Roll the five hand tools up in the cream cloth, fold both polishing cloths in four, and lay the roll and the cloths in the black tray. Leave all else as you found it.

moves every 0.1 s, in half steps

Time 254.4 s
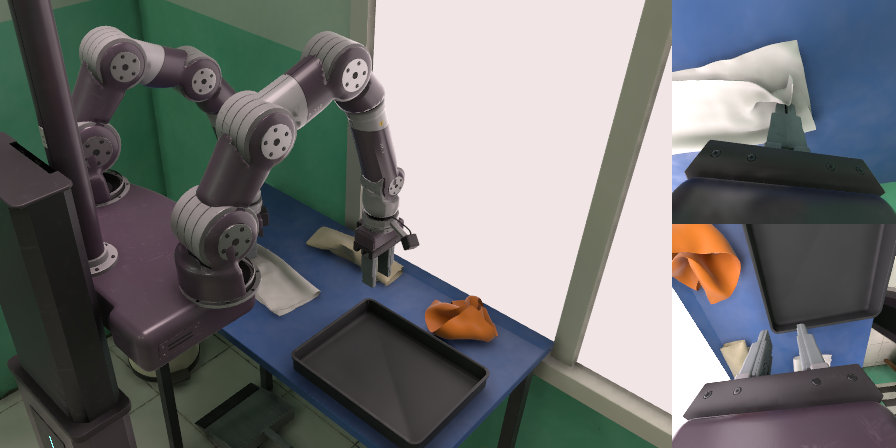C535 R525730526500600499432500427037e502610507 L453763584500600500468500595002e433640568

L486500495
L482500494
L479500493502500499500
L478500492
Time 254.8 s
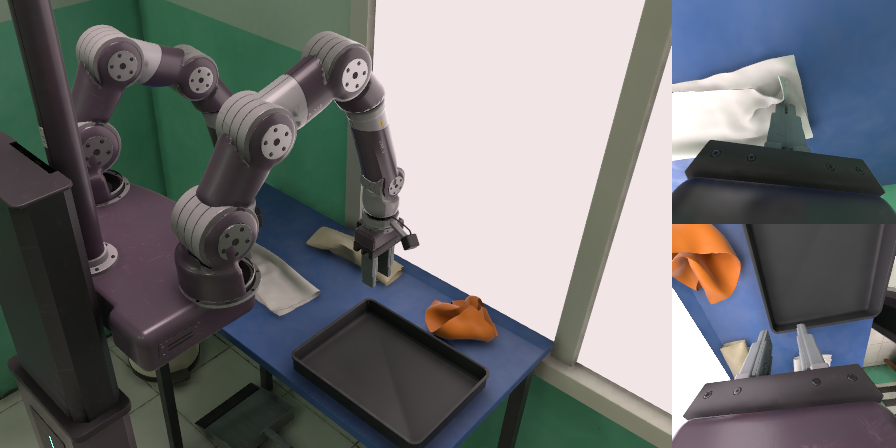C535 R525730526500600499432500427037e502610507 L450763582500600500468500595002e432640568

L478498492
L478498492
L481500492
L479500493
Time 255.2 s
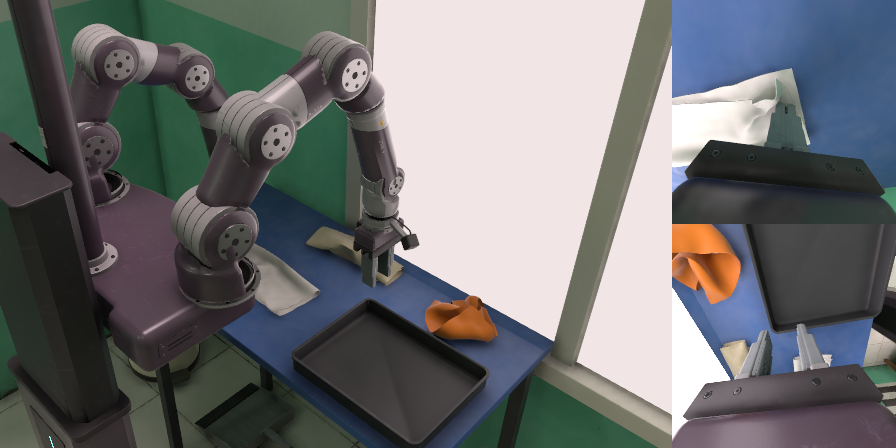C535 R525730526500600499432500427037e502610507 L446763581500600501468500595002e430639568

L478500492
L478500492
L478500492
L479500493
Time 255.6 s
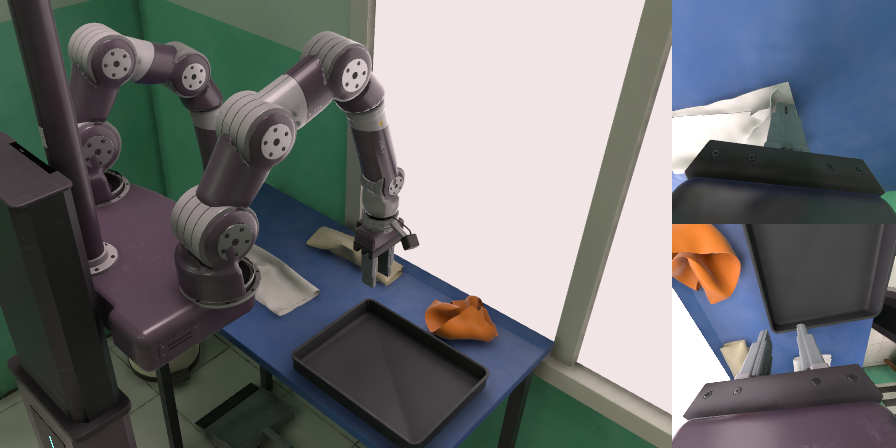C535 R525730526500600499432500427037e502610507 L442763579500600500468500595002e429638568

L481498492
L481498492
L485500494
L490500497
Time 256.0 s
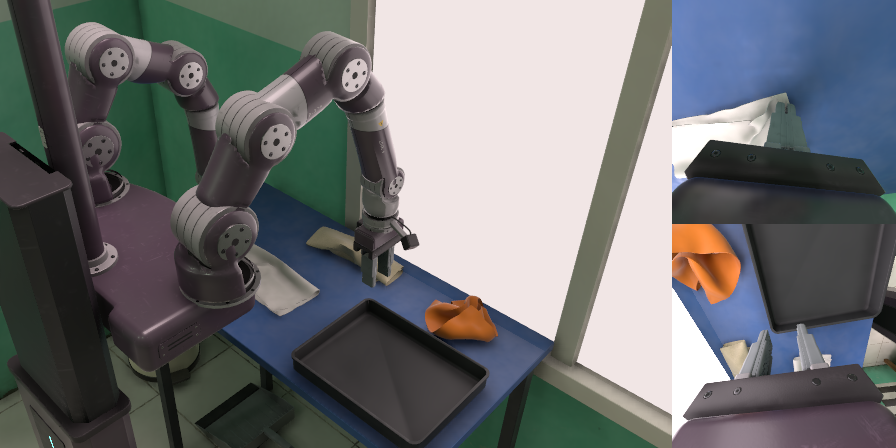C535 R525730526500600499432500427037e502610507 L438764578500600501468500595002e427638568

hold
hold
hold
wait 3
L499500498
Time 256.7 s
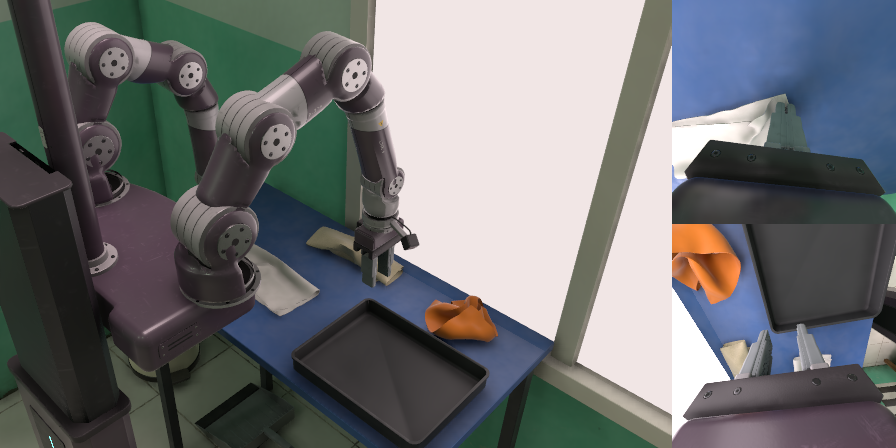C535 R525730526500600499432500427037e502610507 L438764578500600500468500595002e427638569

L499502498
L497504500
L497504500
hold
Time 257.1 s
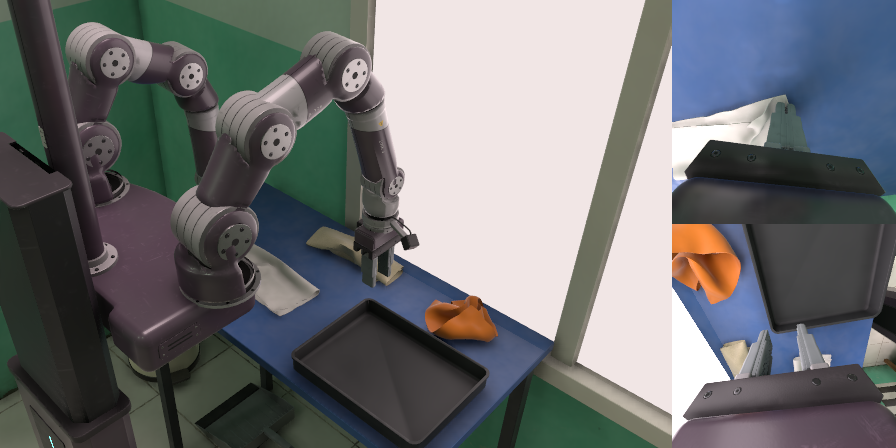C535 R525730526500600499432500427037e502610507 L438764578500600501468500595002e427638569

L499504498
hold
L499502498
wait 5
L497496500500500500505
L496490501500500500508
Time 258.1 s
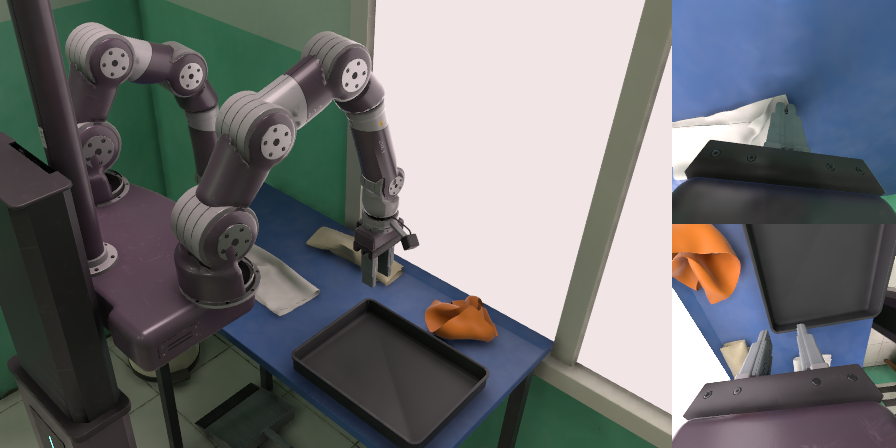C535 R525730526500600499432500427037e502610507 L437764578500600500468500595004e427638569

L497478505
L497468510500496500507
R499498498 L500472510499486498500
L503482510496476498507
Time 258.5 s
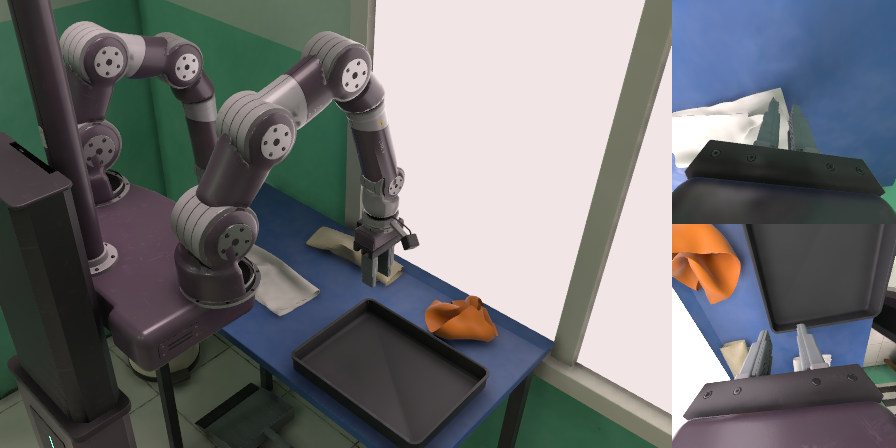C535 R525730526500600499432500427037e502610507 L437759580501600500463500593017e425633569

L507486512496472498500
L510486513496470498508
L510490513495470497500
L509496511496470495500
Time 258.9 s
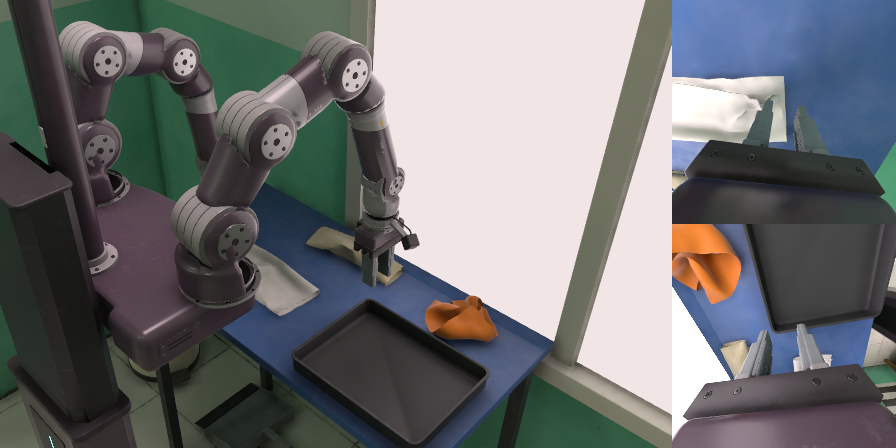C535 R525730526500600499432500427037e502610507 L439756583503600497444504582032e423632570

L513506510498472497500
L516516510496476498500
L512516509497482500500
L507512505499488498500
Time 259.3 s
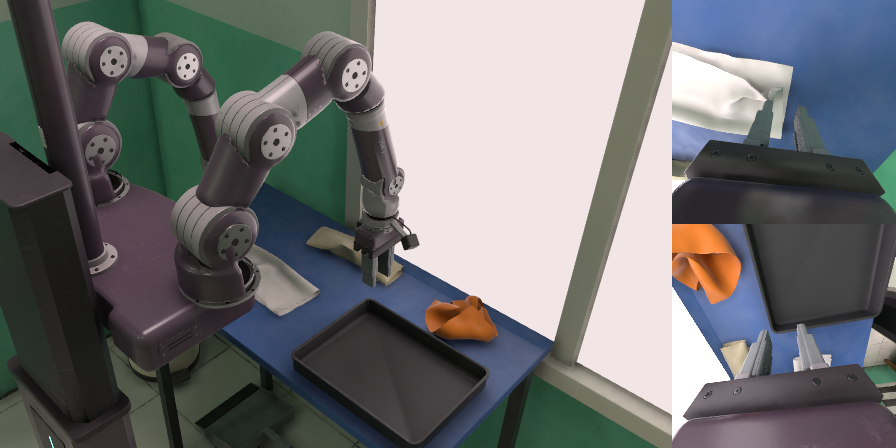C535 R525730526500600499432500427037e502610507 L442759585504600495430507571032e425635572

hold
L499500498
hold
hold
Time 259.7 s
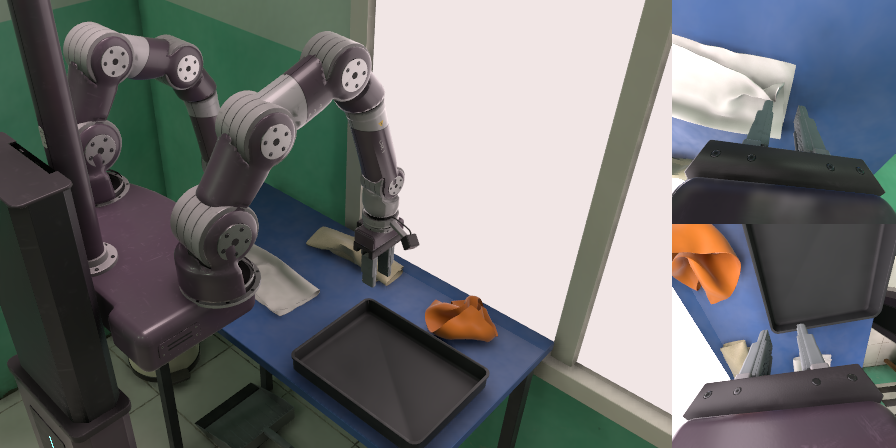C535 R525730526500600499432500427037e502610506 L443760585506600495428507569032e425636572

L498496497501500502500
L498490494502502503493
L496484488504504505500
L491482482504504505497
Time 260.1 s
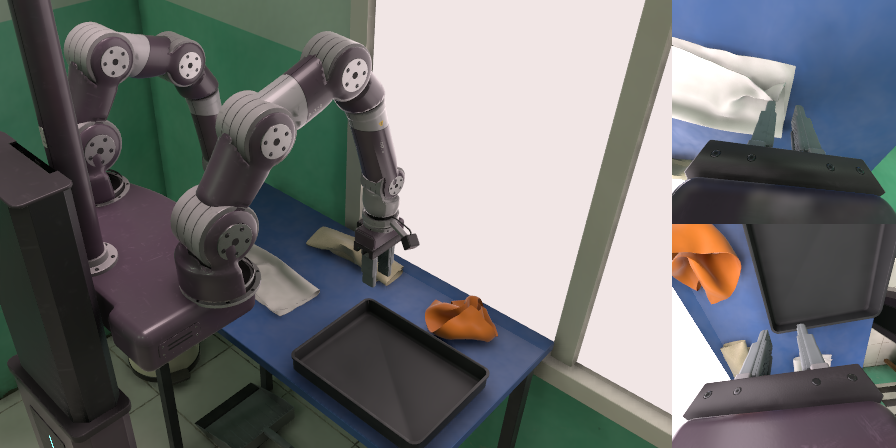C535 R525730526500600499432500427037e502610507 L442758584503600497429505570025e426634572

L486488475505504503500
L483496472505504503497
L483504475502504503500
L484512477501504504500
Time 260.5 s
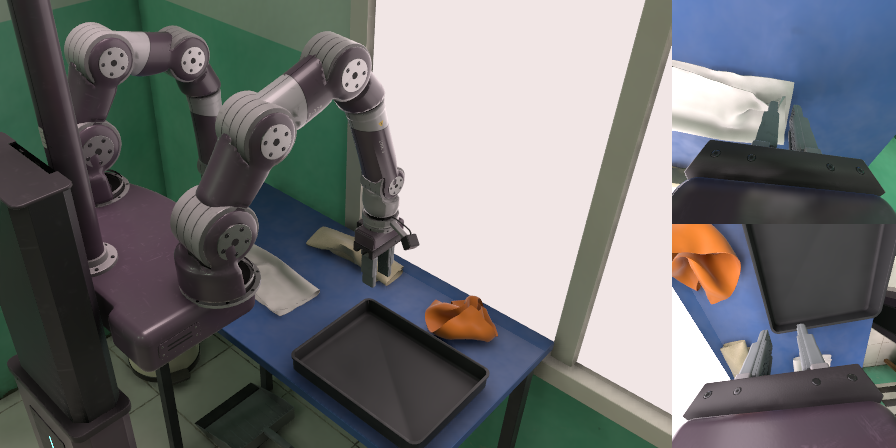C535 R525730526500600499432500427037e502610507 L439757579501600500431501572019e429631570

L489520483
L494524492
L496520495
L498512497
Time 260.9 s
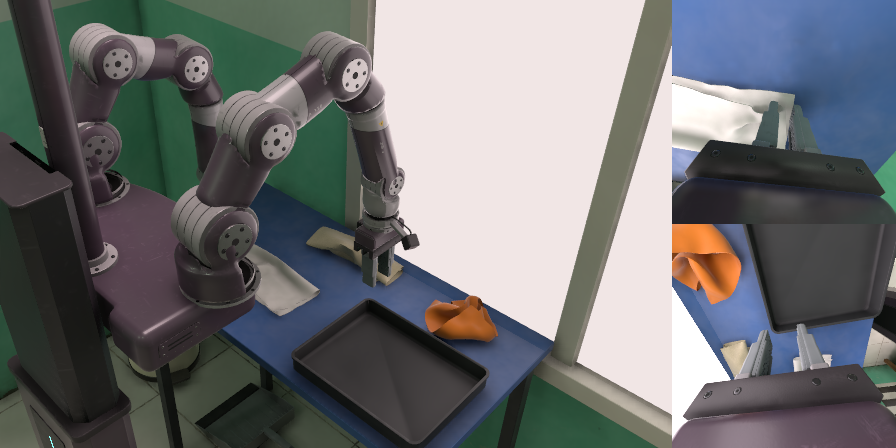C535 R525730526500600499432500427037e502610507 L438761577499600500432500573019e430636570

hold
L497502500
hold
hold
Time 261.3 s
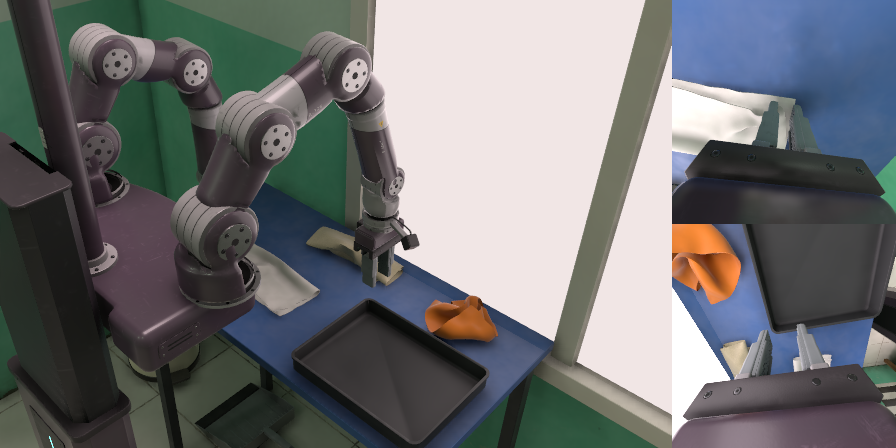C535 R525730526500600499432500427037e502610507 L438763577499600500432499573019e429637569

hold
L500498497502500499500
L499500496503502500500
L498502497504502502500
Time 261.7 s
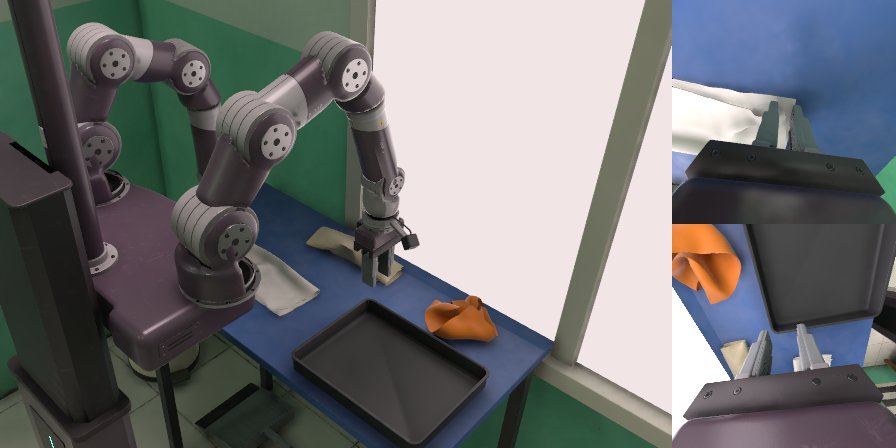C535 R525730526500600499432500427037e502610507 L438763577499600501432499573019e428637567

L498502497504500502500
hold
hold
hold
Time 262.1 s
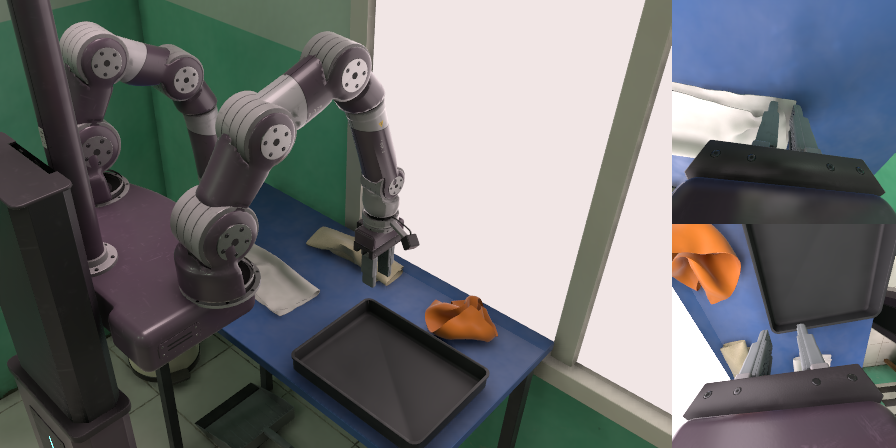C535 R525730526500600499432500427037e502610507 L438763577498600503432497573019e426638564

hold
L499500498
hold
L499500498
L497500500
hold
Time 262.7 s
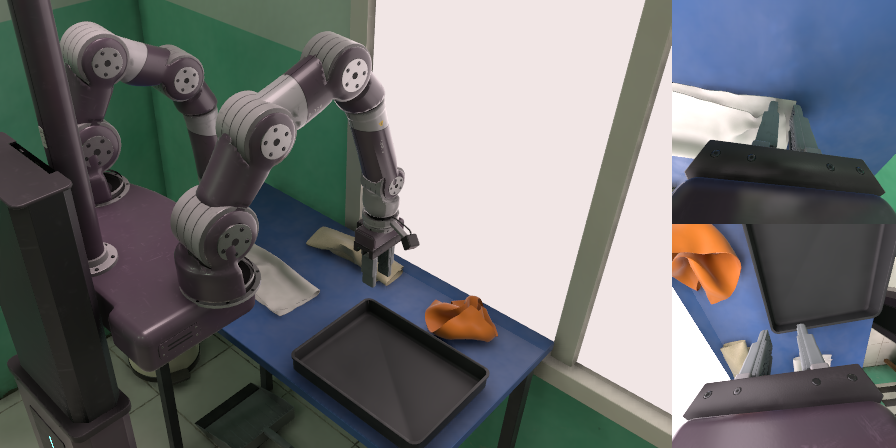C535 R525730526500600499432500427037e502610507 L438764577498600503432497573019e426638564

L497500500
L493502501
L488502504
L487500505
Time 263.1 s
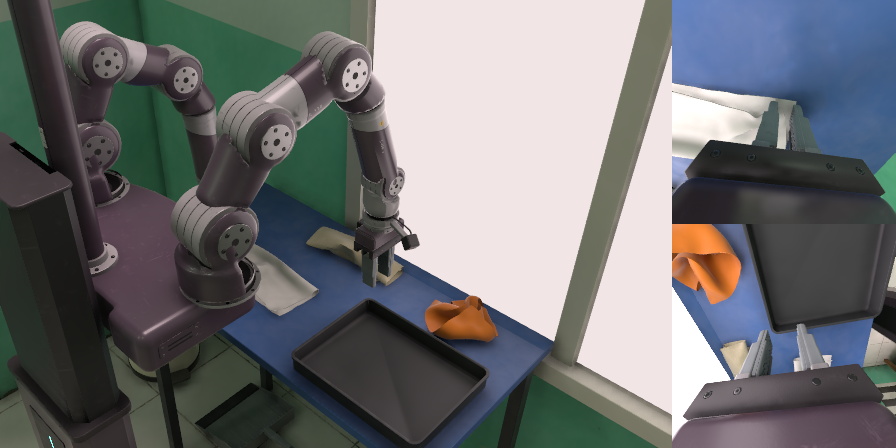C535 R525730526500600499432500427037e502610507 L436764577499600503432497573019e425639565

L488500504
L487500503
L487500503
L488500504
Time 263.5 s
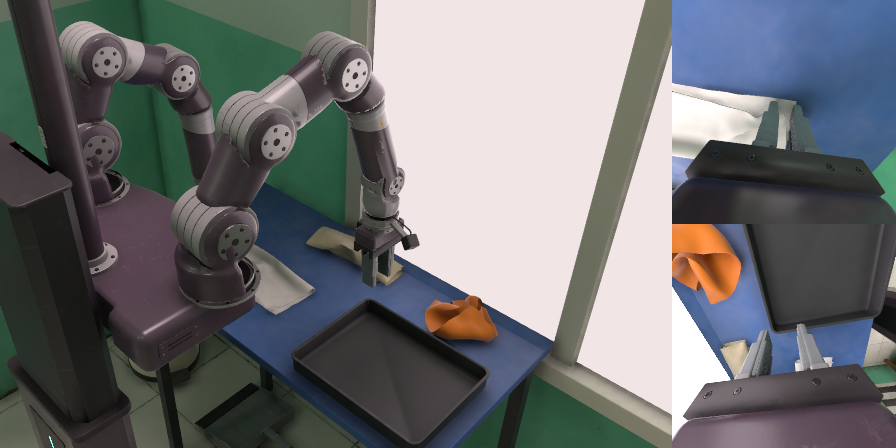C535 R525730526500600499432500427037e502610507 L434764578499600503432497573019e424638566

L488500504
L487500503
L487500503
L488500504
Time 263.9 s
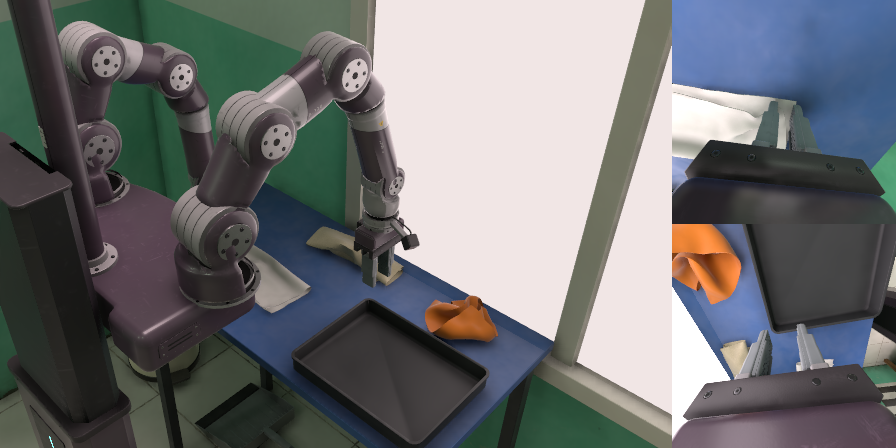C535 R525730526500600499432500427037e502610507 L432764579499600503432497573019e422638567

L490500503
hold
hold
hold
R490500503500500500497
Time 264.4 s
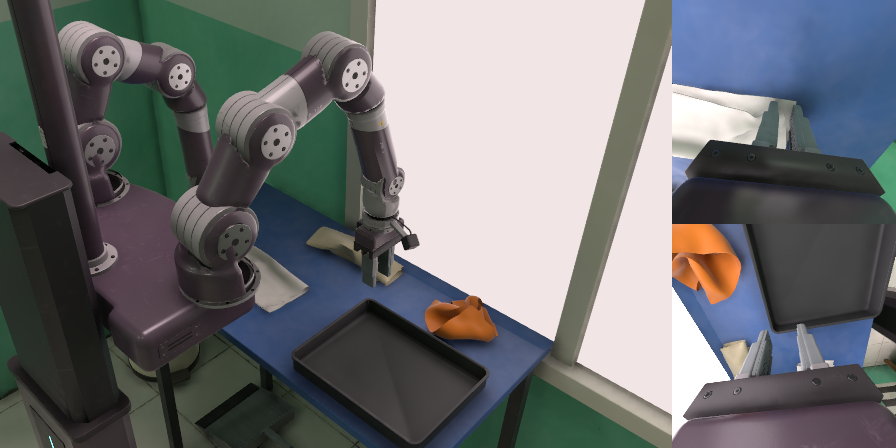C535 R525730526500600499432500427037e502610507 L431764579498600503432497573019e422638567

R477504510
R462510520500500503496
R448514525497500505491
R439516530495500504500
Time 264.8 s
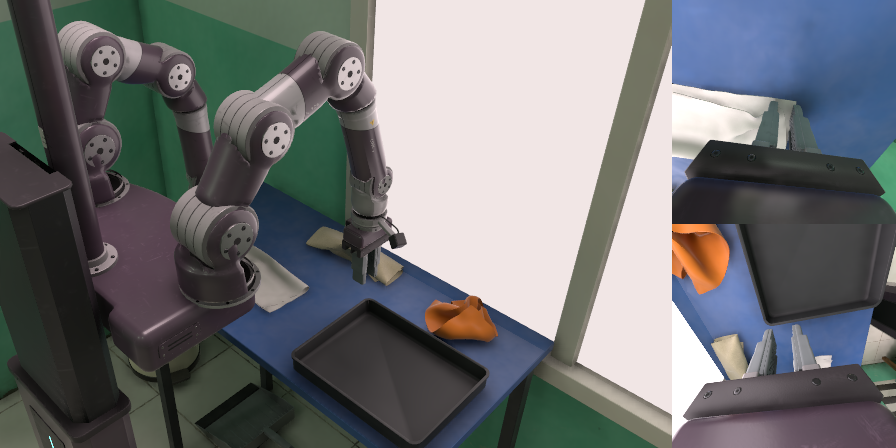C535 R517732530498600498432497427025e499611511 L431764579498600503432497573019e421638567

R436518532495500504495
R435518531497500505500
R437518529497502505495
R437518529497502505500
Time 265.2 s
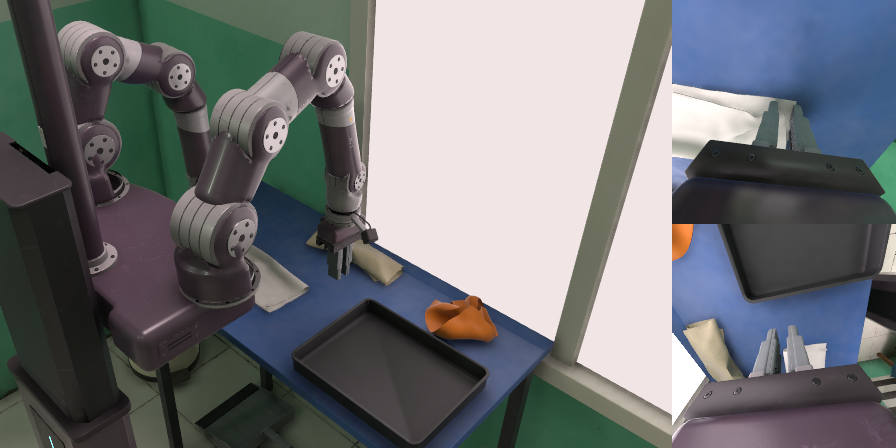C535 R504736537496600494432493427015e492614519 L431764579498600503432497573019e421638567

R435520531497500505495
R436518532499500506500
R436518532498500507500
R437522529497500505500
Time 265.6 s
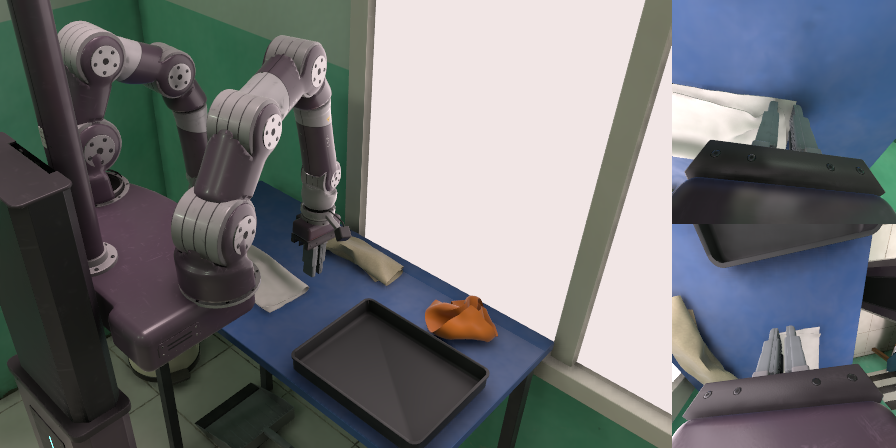C535 R492740543493599492432489428010e485619527 L431764580498600503432497573019e421638567

R436526522497500505497
R438532515497500505500
R439536510497500505500
R439538507497500505500
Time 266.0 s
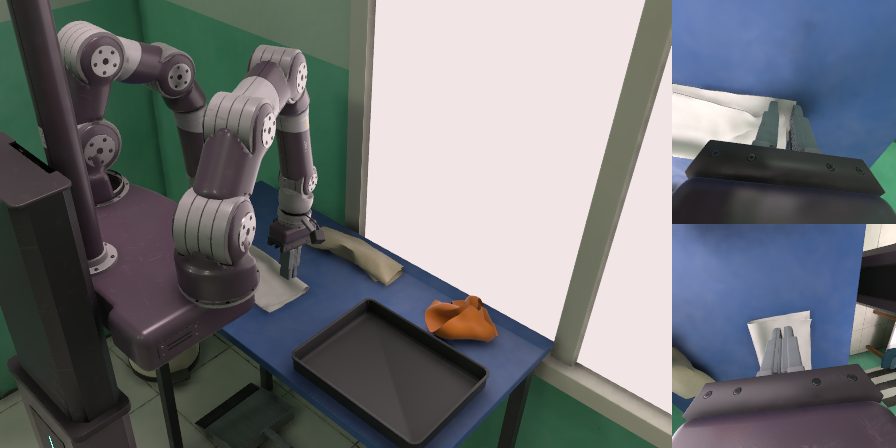C535 R477748548489599488433484428004e477626534 L431764580498600503432497573019e421638567

R441540503497500505500
R451546503498502504500
R464550503499502506500
R480542500
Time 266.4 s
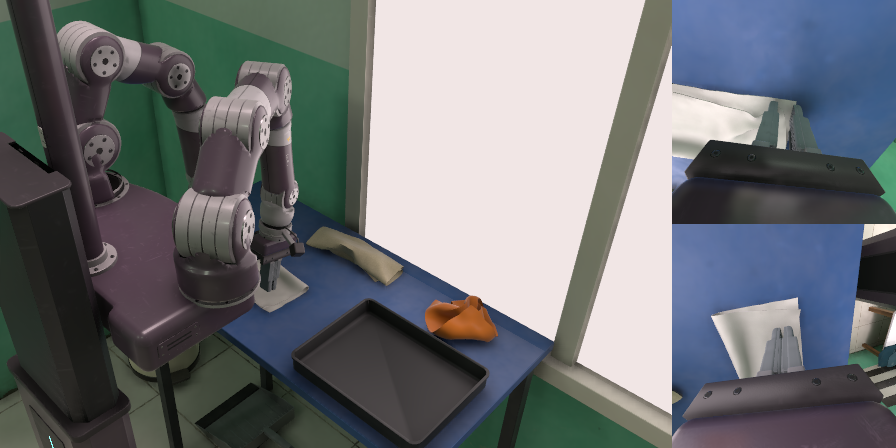C535 R466758549486598485433480429004e471635539 L431764580499600503432497573019e421638567

R492528499501500502500
R498512497
R499502498
hold
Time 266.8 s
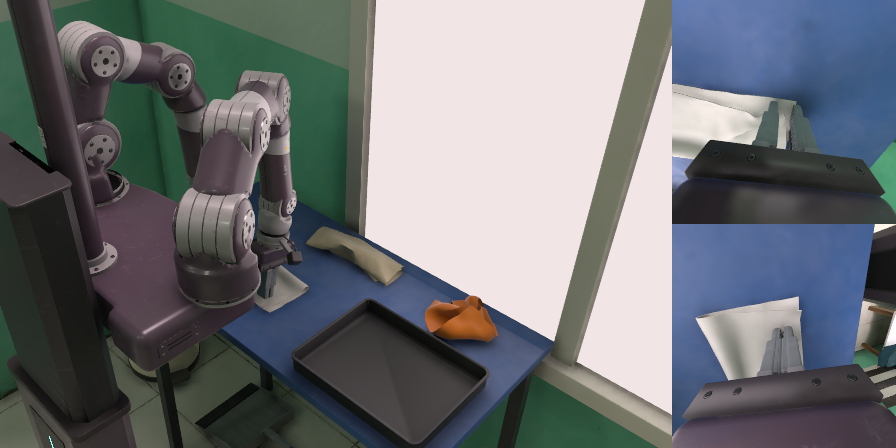C535 R465762549486598485433479429004e470639539 L431764580498600503432497573019e421638567

hold
hold
R500502497
R500504497
R499504498
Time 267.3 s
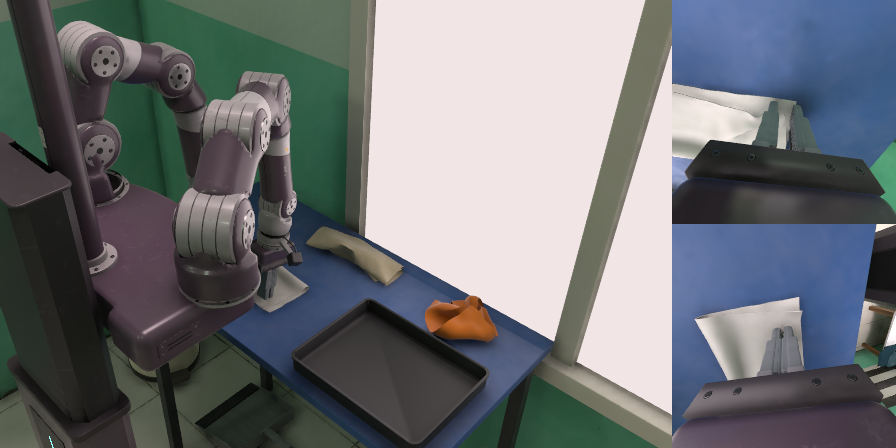C535 R465762549486598485433479429004e470639540 L431764580498600503432497573019e421638567

R498504497
R499504496
R500504497
R498506497
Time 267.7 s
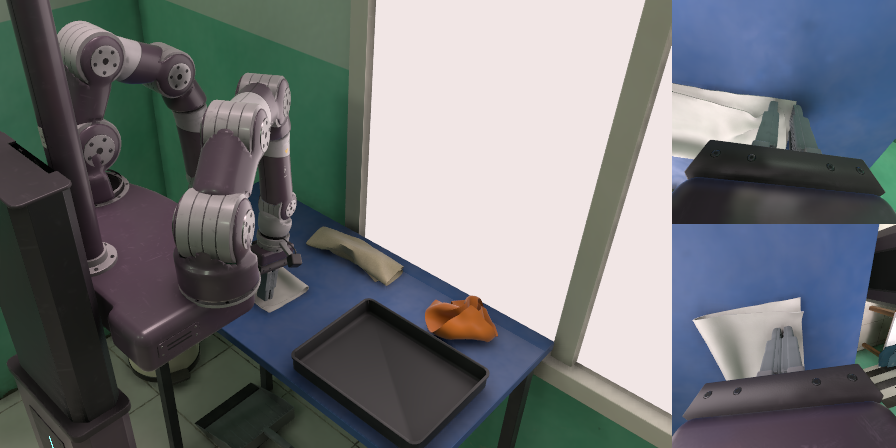C535 R465763549486598485433479429003e470640540 L431764580499600503432497573019e422638567

hold
R499504496 L500500500
hold
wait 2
L497498500
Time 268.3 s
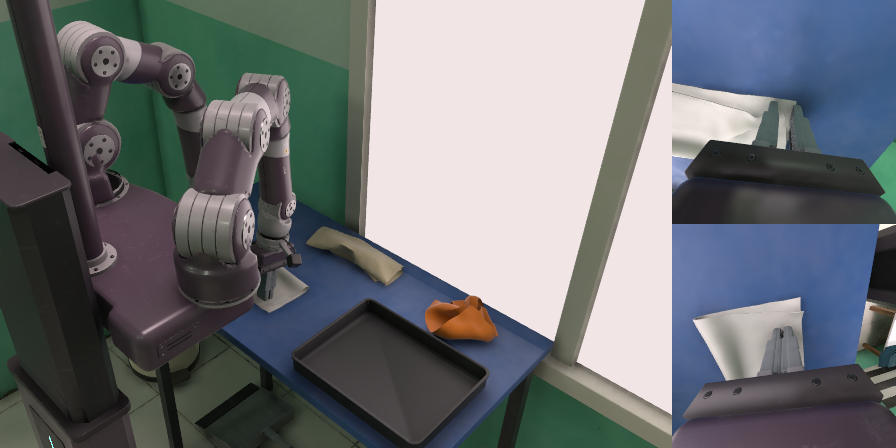C535 R465763549486598486433480429003e470640540 L431764580498600503432497573019e422638568

L496498501
L494500502
L492500503
L490498503
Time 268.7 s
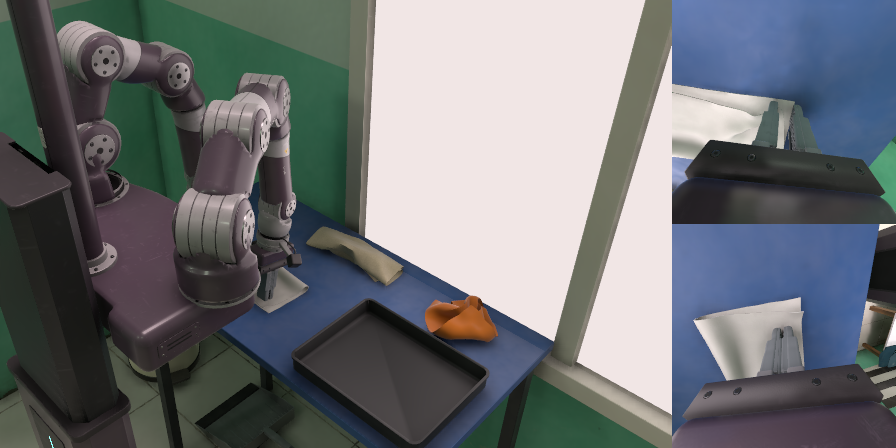C535 R465763549486598486433480429003e470640540 L430764580499600503432497573019e421638568

L490498503
L492500503
L492500503
L492498503
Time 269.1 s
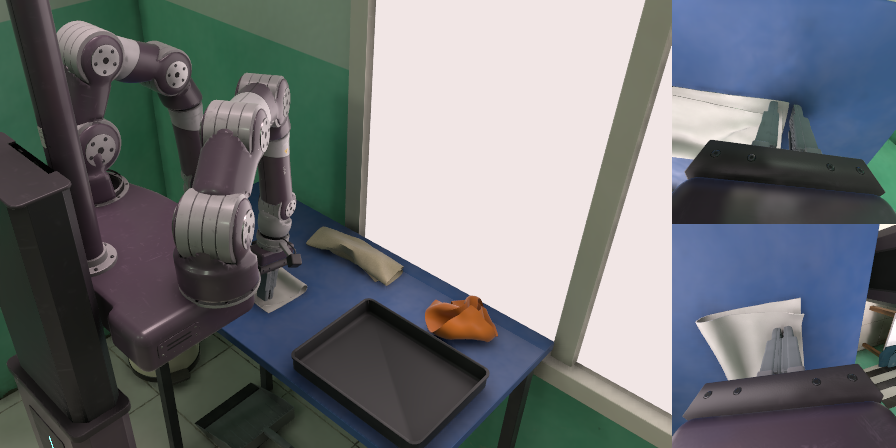C535 R465763549486598486433480429003e470640540 L428764581499600503432497573019e419638569

L492498503
L492500503
L491500502
L490498503
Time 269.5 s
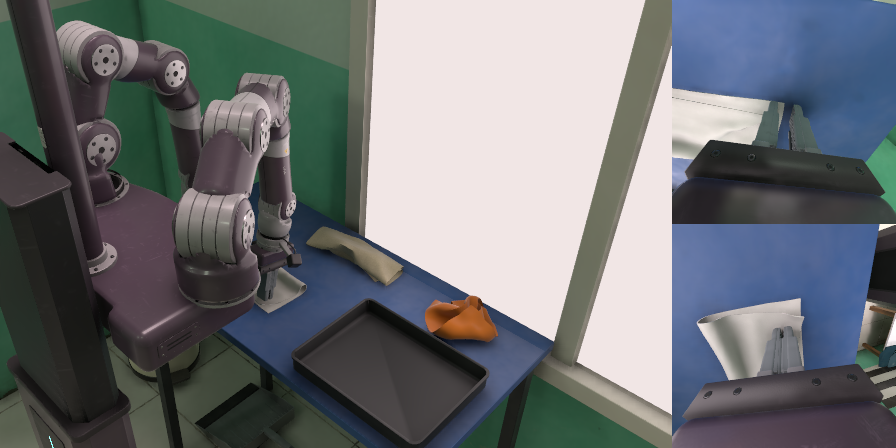C535 R465763549486598486433480429003e470640540 L427764582499600503432497573019e418638570

L490498503
L494500502
hold
hold
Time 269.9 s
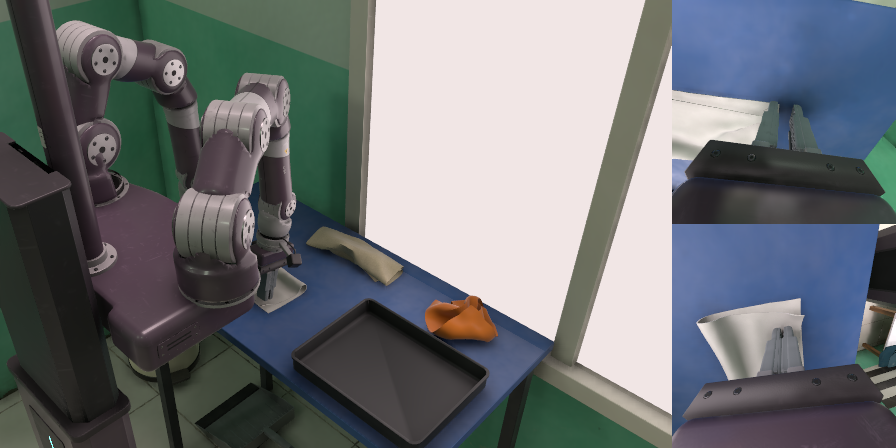C535 R465763549486598486433480429003e470640540 L425764583499600502432497573019e417638570

L497492500
L498484501500500500503
L500474503
L504466505501500502504
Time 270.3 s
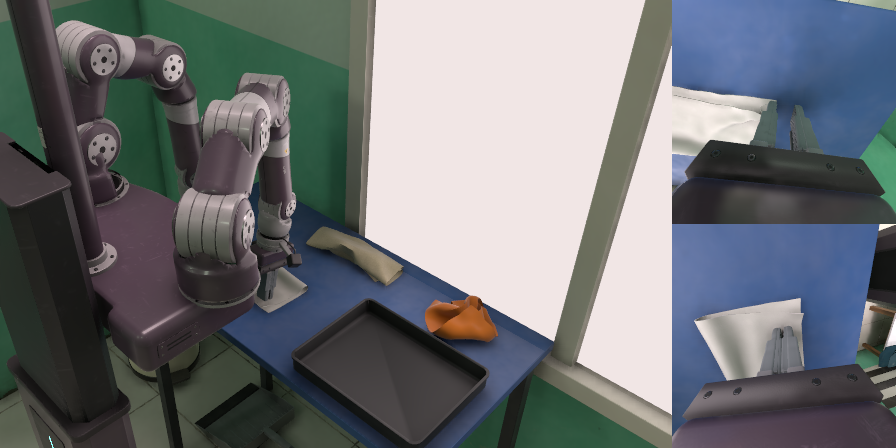C535 R465763549486598486433480429003e470640540 L425761583499600502432497573022e417635571

L512466509498498501500
L523470513494498502504
R500504497 L531476517491498502500
L535482516493496501503
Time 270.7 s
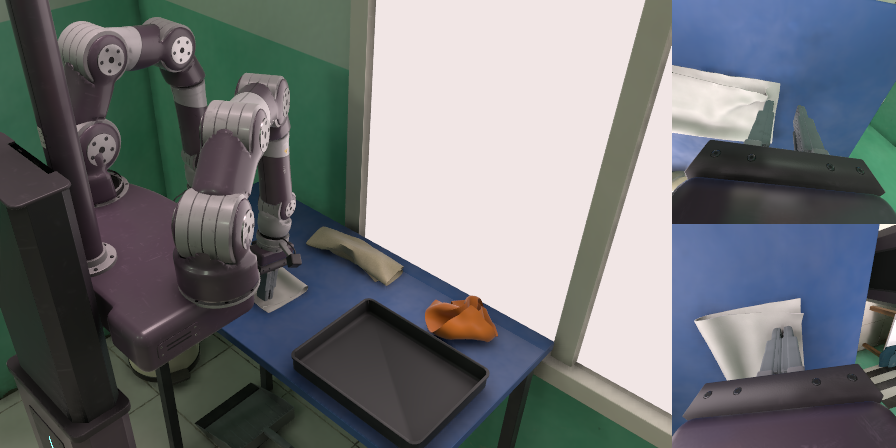C535 R465763549486598486433480429003e470640540 L429754586498600499431499573030e423628577

L535494513499496498500
L536502510503498498500
L528504506503498498500
L518504504503498498500
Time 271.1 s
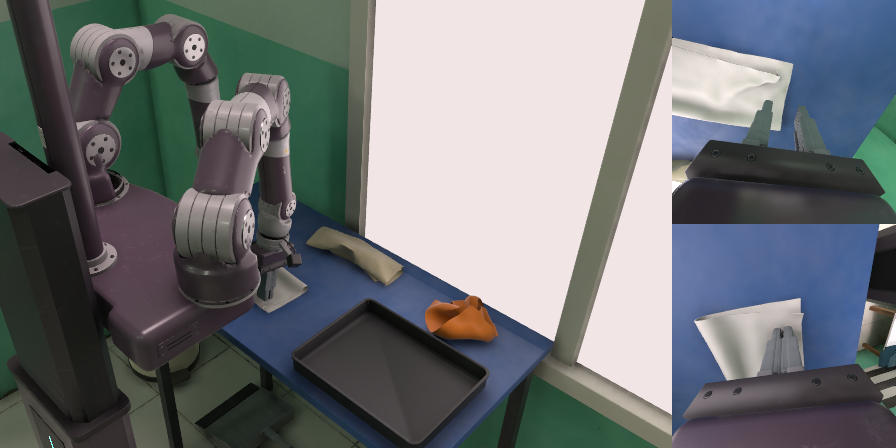C535 R465763549486598486433480429003e470640540 L436754589498600499430500571033e427628578

hold
hold
L500498497
hold
hold
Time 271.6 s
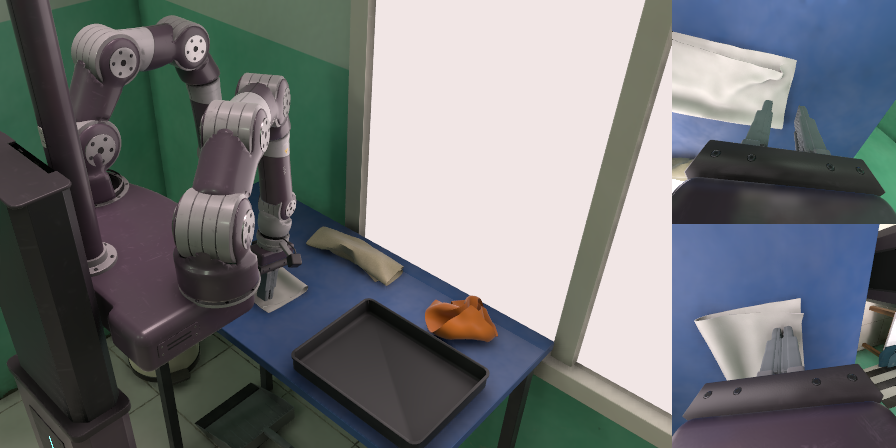C535 R465763549486598486433480429003e470640540 L438754589499600500429499571033e428629578

hold
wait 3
R499492496 L500500497
R500478497500500500506
R510458497 L500502497499500498500
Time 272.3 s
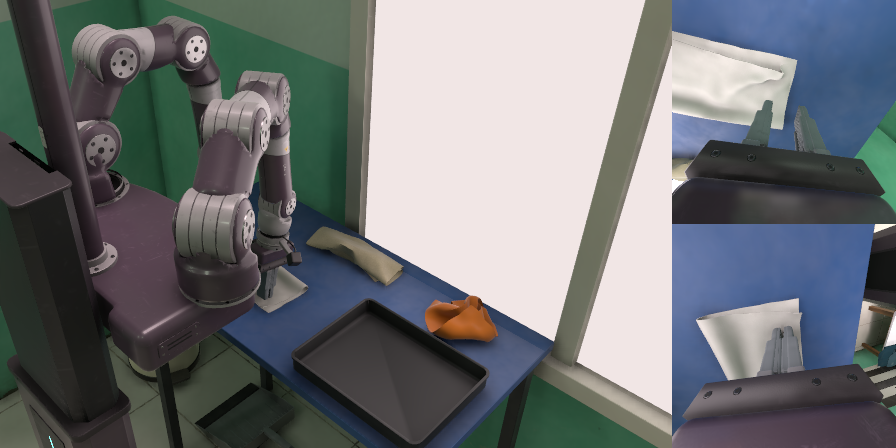C535 R465761549486598485433479429008e470638539 L438755589499600500429499571033e428629578

R523442494502500499503 L499504496
R541442488502500496500 L499506496499500498500
R557450486503500495504 L499506496500500497500
R566454487505500493500 L498506497500500497500
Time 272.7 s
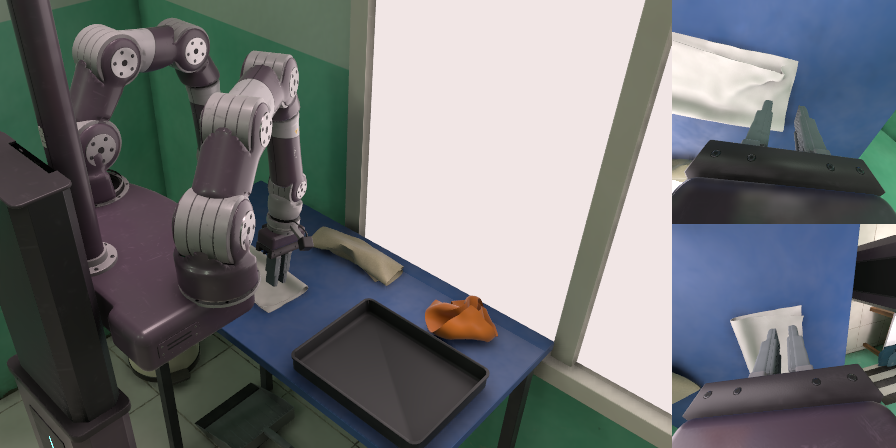C535 R473750547488598488432483428015e475627534 L438756589501600499429501571033e427630578

R567456485505498493504 L498506497498500497497
R567456485503498495500 L499506496498500497497
R569458484503500495503 L499506496
R571464480503500495500 L499506498499500498500
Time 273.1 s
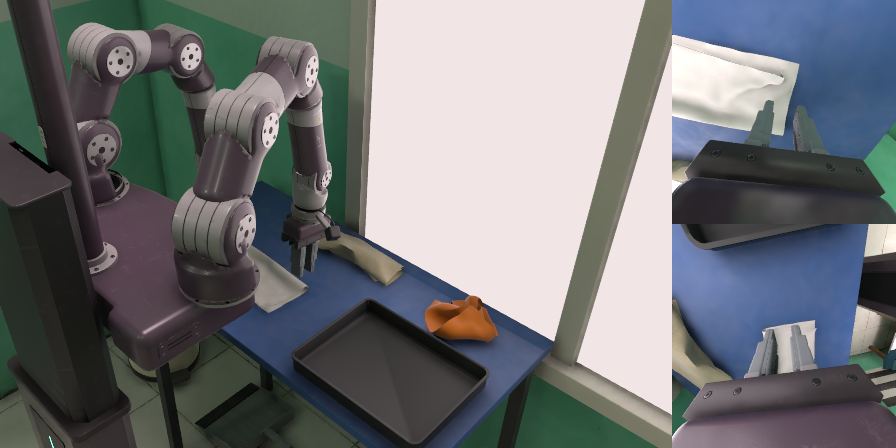C535 R488740544491599492432488427022e484618527 L437758588503600498429504571030e425633577

R573470476503500495500 L498508497
R574476475503500495500 L498508497499500498500
R576480474503500495505 L498506497
R575482472 L499506498
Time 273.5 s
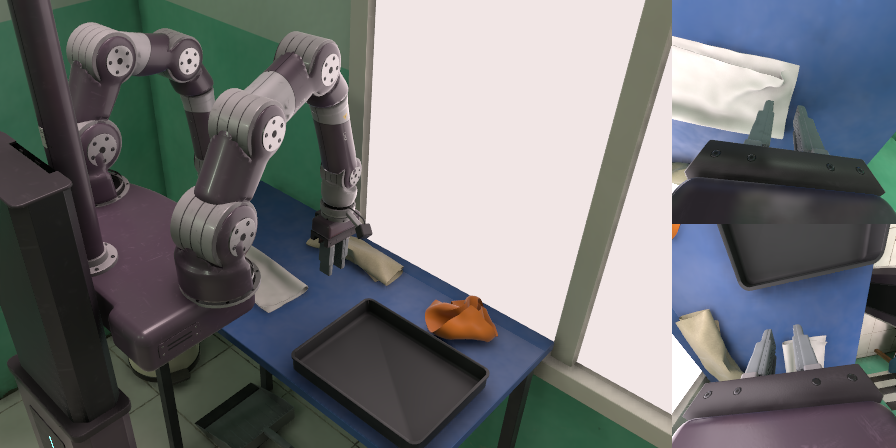C535 R504735539494600495432492427027e492614519 L437760588504600496429505571030e424635577

R575482472502500496503 L498508497
R576482471503500495500 L499506498
R576482471503500495503 L499506498
R575480472502500496500 L499506498
